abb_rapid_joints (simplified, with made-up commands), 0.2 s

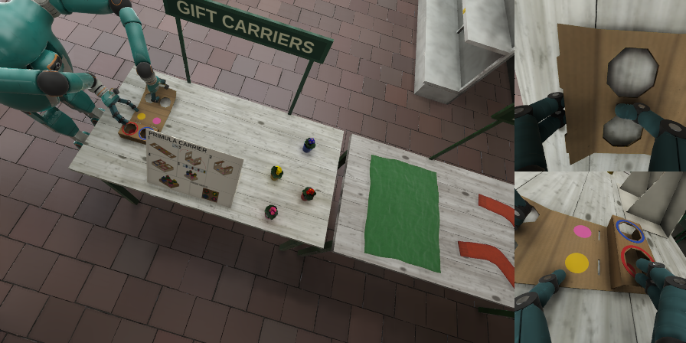R joints 118 15 -119 112 -136 89 33, 471 -9 40, 80 -17 -57, 7 -92 37, 101, tips 0 -59 145, 12 59 147, -12 59 147. L joints 104 46 -102 82 -87 73 -30, 541 184 15, 1 19 -98, 4 -98 -19, 40, tips 0 27 127, 12 -30 131, -12 -30 131. Torso joints 447. Base. Camera 1196 -585 1240, 0 39 -92, 95 30 12
T_ROB_R: MoveAbsJ [117.6,14.8,-119.1,112.0,-135.8,89.4,33.2], v10, fine, tool0;
T_ROB_R: g_MoveTo 101.3;
T_ROB_R: Set_thumb [0.0,-59.4,145.4];
T_ROB_R: Set_index [11.5,58.9,146.5];
T_ROB_R: Set_middle [-11.5,59.1,146.6];
T_ROB_L: MoveAbsJ [104.3,46.4,-101.8,82.4,-87.2,72.5,-30.2], v10, fine, tool0;
T_ROB_L: g_MoveTo 39.8;
T_ROB_L: Set_thumb [0.0,27.2,126.8];
T_ROB_L: Set_index [11.5,-29.8,131.5];
T_ROB_L: Set_middle [-11.5,-29.7,131.4];
Set_torso [446.5];
Set_base [0.0,0.0,0.0];

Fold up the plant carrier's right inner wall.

T_ROB_R: MoveAbsJ [117.1,14.6,-119.6,111.4,-135.9,88.1,32.7], v60, fine, tool0;
T_ROB_R: g_MoveTo 106.5;
T_ROB_R: Set_thumb [0.0,-69.3,142.8];
T_ROB_R: Set_index [11.5,59.0,146.2];
T_ROB_R: Set_middle [-11.5,48.4,148.4];
T_ROB_L: MoveAbsJ [106.0,40.7,-105.0,78.4,-88.3,77.8,-28.1], v150, fine, tool0;
T_ROB_L: g_MoveTo 39.3;
T_ROB_L: Set_thumb [0.0,28.9,130.6];
T_ROB_L: Set_index [11.5,-27.4,130.1];
T_ROB_L: Set_middle [-11.5,-26.6,130.3];
Set_torso [445.4];
Set_base [0.2,-0.1,0.0];
